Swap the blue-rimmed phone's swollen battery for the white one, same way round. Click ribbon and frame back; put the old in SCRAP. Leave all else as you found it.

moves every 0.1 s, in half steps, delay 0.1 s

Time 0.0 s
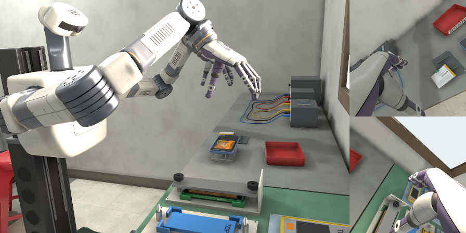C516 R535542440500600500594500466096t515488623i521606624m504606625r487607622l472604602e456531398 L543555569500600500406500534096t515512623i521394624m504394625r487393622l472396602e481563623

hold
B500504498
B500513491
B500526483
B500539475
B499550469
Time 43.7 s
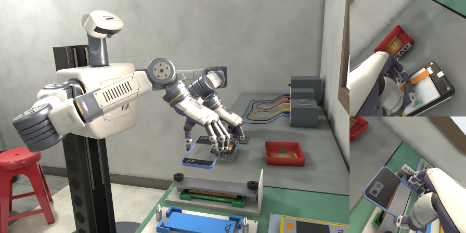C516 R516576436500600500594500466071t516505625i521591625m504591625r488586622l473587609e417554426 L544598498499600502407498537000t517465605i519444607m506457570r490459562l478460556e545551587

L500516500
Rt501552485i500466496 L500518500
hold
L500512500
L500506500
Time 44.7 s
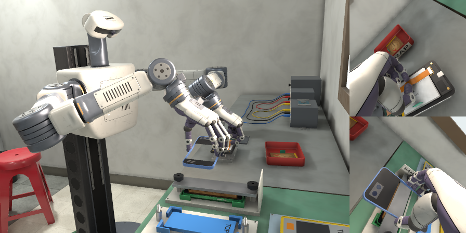C516 R517576436500600500594500466071t513505624i521591626m504591625r488586622l473587609e417554426 L544598498499600503407498537000t517465606i519444608m506457570r490459562l478460556e545551587

Lt501496498i501504498
hold
hold
Rt505553486r499495500 L498500501
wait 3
L500500500
hold
Rt506553485
hold
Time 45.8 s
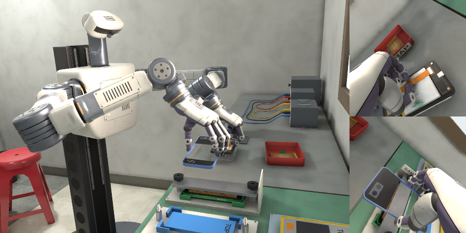C516 R517576436500600500594500466071t514505624i521591625m505591625r488586622l473587609e417554426 L544598498499600502407498537000t517465606i519445608m506457570r490459562l478460556e545551587

hold
Lt500499499i500500499m500500501r500500501l501501501
Lt500503500i499494499m500500502r500500502l501501502
Lt500506501i499491500m500501503l500501503
Lt500507501i499491500m500500502r500500502l500500502
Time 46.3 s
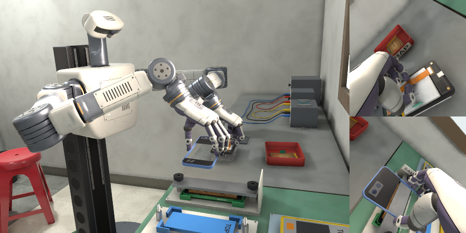C516 R517576436500600500594500466071t516505624i521591625m505591625r488585622l473587609e417554426 L544598498499600502407498537001t517465606i519441607m506457571r490459564l479461558e545551587

Lt500505500i499496500m500500502r500500502
Lm500499502
hold
Lt500499500
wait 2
Rt503553485m500483497r500495500 L500488500
L500472500
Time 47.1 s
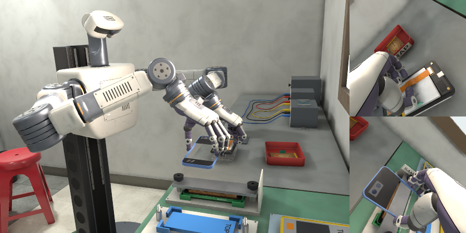C516 R517576436500600500594500466071t516505624i521591625m505591625r488585622l473587609e417554426 L544598498499600502407498537010t517471606i518435608m506457574r490459566l479461559e545551587

L501448502
L502428508
L508412525500498500500
R500500504 L514412547501498502500e502458543
R508500521 L521432576501496502500t500501500e503464572
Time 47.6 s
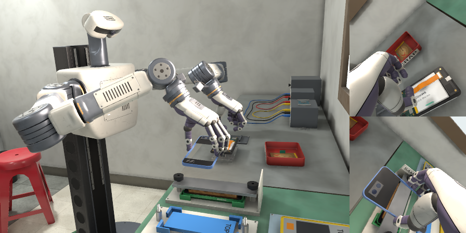C516 R517576436500600500594500466071t516505624i521591625m504591625r488585622l473587609e417554426 L545582502499600502407498536010t517471606i518435608m506457574r490459566l479461559e545543591

R517502545 L529458597499496503500
R529504573t502553485 L533482608499496503500
R536504593 L534494613
R537506603 L534500613501498502500
R537506603 L533500611502496503500
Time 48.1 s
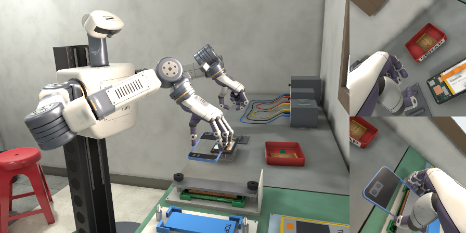C516 R523577452500600500594500466071t516505624i521591625m504591625r488586622l473587609e428553430 L553574527497600502406497534010t517471606i518435608m506457574r490459566l479461559e544543618

R537506603 L533500611502496503500e469512609
R537506603 L533500611499496503500e459510612
R537506603 L531500609e453512602
R537506603 L529500601501498502500e451510591
R538508601 L523500579
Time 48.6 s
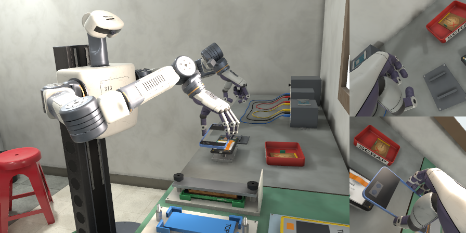C516 R532579479500600500594500466071t516505624i521591625m504591625r488586622l473587609e446552440 L561574555495600501405495531010t517471606i518435608m506457574r490459566l479461559e534546645

R536516597 L518500554
R533534587502500499500 L509500527
R526548573 L503500510
R516554544 L500500500
R506544518
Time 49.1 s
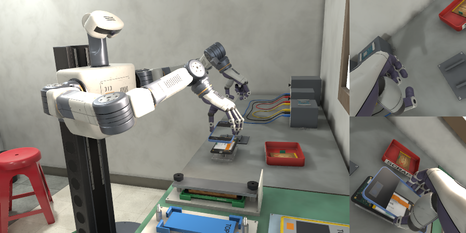C516 R540586501500600500594500466071t516505624i521591625m504591625r488586622l473587609e459554451 L564574565494600502405494531010t517471606i518435608m506457574r490459566l479461559e530547652

R500528504
hold
R500502500
hold
hold
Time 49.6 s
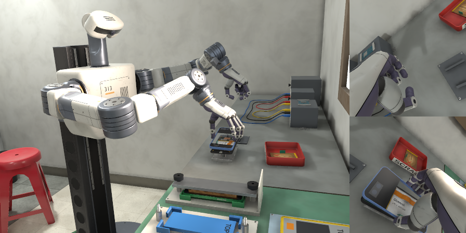C516 R541591502500600500594500466071t516505624i521591625m504591625r488586622l473587609e459556451 L564574565495600502405494531010t517471606i518435608m506457574r490459566l479461559e530547652

R499508498492498502500
R498516501484498505500
R498520501
R500520500
R499518498
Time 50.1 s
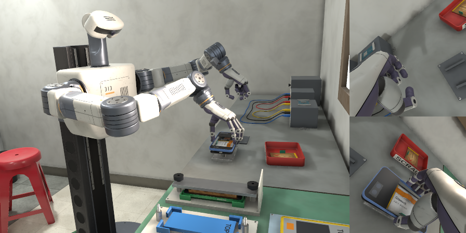C516 R540595502498600493594499467071t516505624i521591625m504591625r488586622l473587609e460556453 L564574565495600502405494531010t517471606i518435608m506457574r490459566l479461559e530547651

R499512498500498500500
R500506500
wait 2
Rt501541492i499474498m500487498r500496500
Rt500514500i500491501m500496500r500499500
Rt500499500i500501500m500501500r500501500l500501500
Rt500497500i500503500m500503500r500504500l500503500
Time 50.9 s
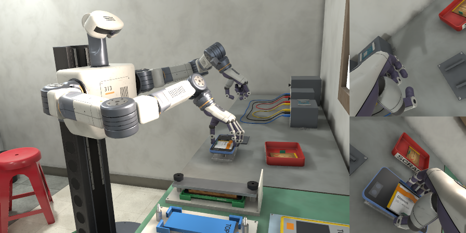C516 R540596502499600493595499468073t516504624i521592626m504592625r487586621l473587609e460557453 L564574565495600502405494531010t517471606i518435608m506457574r490459566l479461559e530547651

Rt500496499i500505500m500505500r500506500l500505499
Rt500484498i500511499m500515500r500517500l500511496
Rt500489499i500509499m500511500r500518500
Rt500496500i500504500m500503500r500510500
Rt500504501i500497501m500494500r500499500
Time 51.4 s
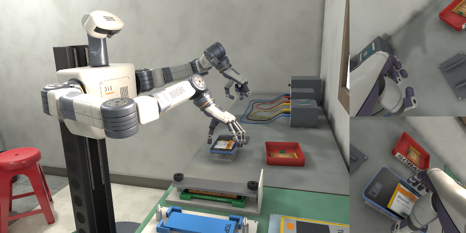C516 R540596502498600493595499468096t515490623i521604625m504605625r488603621l472598606e460557452 L564574565494600502405494531010t517471606i518435608m506457574r490459566l479461559e530547651

Ri500495501
hold
hold
hold
R500486500t500494499i500507499m500507500r500507500l499506497
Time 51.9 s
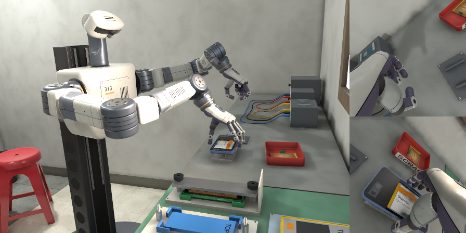C516 R540596502498600493595499468090t516494624i521599626m504599625r488600621l472599605e460557452 L564574565495600502405494531010t517471606i518435608m506457574r490459566l479461559e530547651

R500474500500506500500
R502474499500530500500e516492519
R501486497502556499500 Le500500500
R502496499502574499500e538474545
R503500498502582499500e539438554
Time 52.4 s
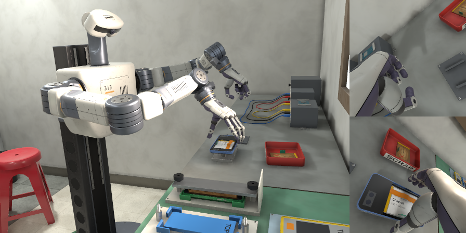C516 R540592501497600495579500438096t515488623i521605624m504606625r487607622l471604602e465554458 L563574565495600502405494531010t517471606i518435608m506457574r490459566l479461559e530547652

R504496495501586497500e538426561
R501498495500588496500e533438564
R500498496500586496500
R502498496500586496500e532478570
R502500496500586496500
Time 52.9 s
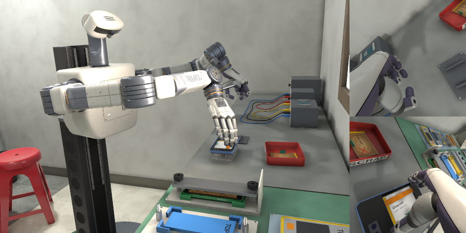C516 R541592500498600499514499401096t515488623i521605624m504606625r488607622l471604602e474542474 L564574565495600502405494531010t517471606i518435608m506457574r490459566l479461559e530547651

R502500496498582497500e525486571
R501508497499564498500e517488557
R502510499498542497500e512490540
R500514500499520498500
R499514498
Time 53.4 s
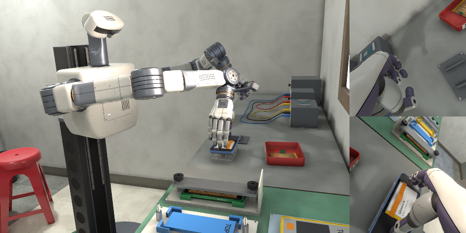C516 R541594500500600498465498406096t515488623i521605624m504606625r488607622l471604602e478540487 L564574565495600502405494531010t517471606i518435608m506457574r490459566l479461559e530547651

R500514500
R500514500
R502518499
R502522499
Rt499501500
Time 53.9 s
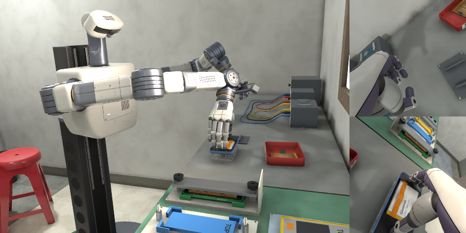C516 R541595500500600497465497407096t515487623i521605624m504606625r488607622l471604602e478540487 L563573566495600502405494531010t517471606i518435608m506457574r490459566l479461559e530547652

hold
hold
Rm499500501
Rt500502501
hold
Rt500503501m499500502
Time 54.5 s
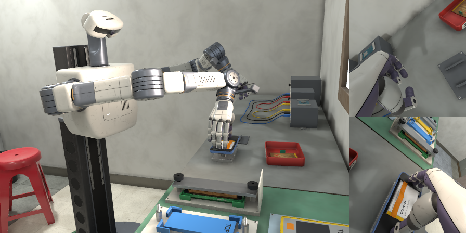C516 R541595500500600497464497407096t515487623i521605624m504606625r488607622l471604602e478541487 L563574566495600502405494531010t517471606i518435608m506457574r490459566l479461559e530547652

hold
R502524499
R502528499m499500501
R502532499
R502536499
R502536499t500503501
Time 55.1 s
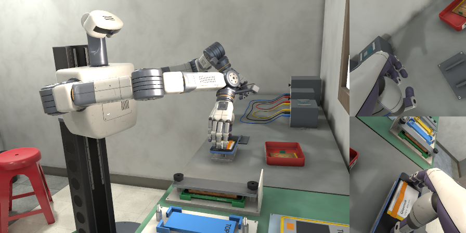C516 R541595500500600496464496407096t515487623i521605624m504606625r488607622l471604602e478541488 L563573566495600502405494531010t517471606i518435608m506457574r490459566l479461559e530547652

hold
R502536499t501504501
hold
Rm499501502
Rt501505501
R502526499t501506501
R502510499
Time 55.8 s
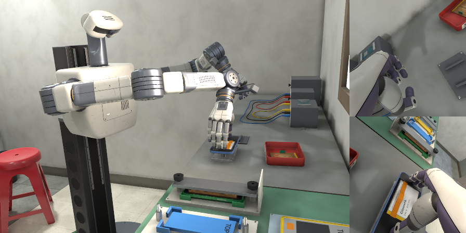C516 R541595500500600497465497407096t515487622i521605624m504607625r488607622l471604602e478541488 L563573566495600502405494531010t517471606i518435608m506457574r490459566l479461559e530547652

R501488495t500506502
R499462494t500504501e494466497
R490432492t499500500m500499500e487440494
R481414488t499496499m501499499e480424489
R472416479e471422478
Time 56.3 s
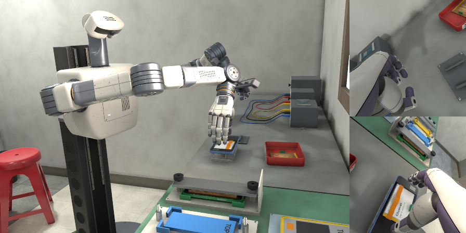C516 R540585499499600498465498406096t515492624i521605624m503607627r488607622l471604602e476530486 L564573565495600502405494531010t517471606i518435608m506457574r490459566l479461559e530547651

R464428470t500497500e465428467
R465446472e467444468
R471462478e473462474
R481480488e485478486
R493492495e494492494
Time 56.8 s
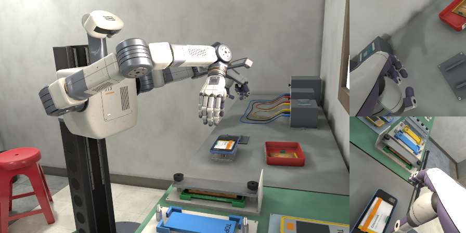C516 R532570493500600498465498406096t515488623i521605624m504606626r488607622l471604602e468517479 L563574565495600502405494531010t517471606i518435608m506457574r490459566l479461559e530547651

hold
hold
hold
hold
hold
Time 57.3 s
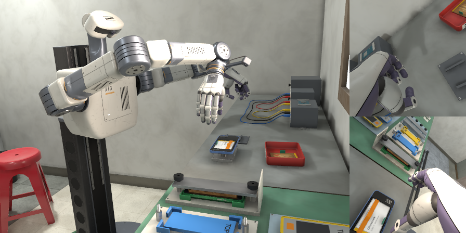C516 R532570493499600498465498406096t515488623i521605624m504606626r488607622l471604602e468517479 L564574565495600502405494531010t517471606i518435608m506457574r490459566l479461559e530547651

hold
hold
hold
hold
hold
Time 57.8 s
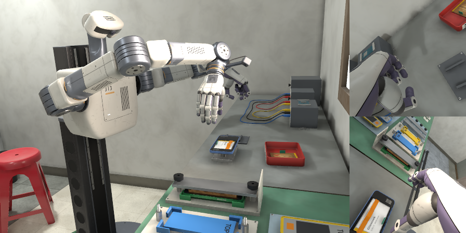C516 R532570493499600498465498406096t515488623i521605624m504606626r488607622l471604602e468517479 L564574565495600502405494531010t517471606i518435608m506457574r490459566l479461559e530547651

done
